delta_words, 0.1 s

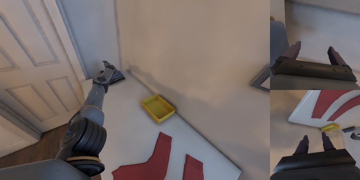R 312 423 -36, 11 57 81, -99 0 13, 46. L -347 421 993, -57 13 81, -8 -99 10, 94. Base. Head 80 38. Camera 597, 0 62 79, 100 0 0

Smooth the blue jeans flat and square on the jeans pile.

R down 2 tipaway 0 L right 7 down 7 away 3 cw 1 B500500500
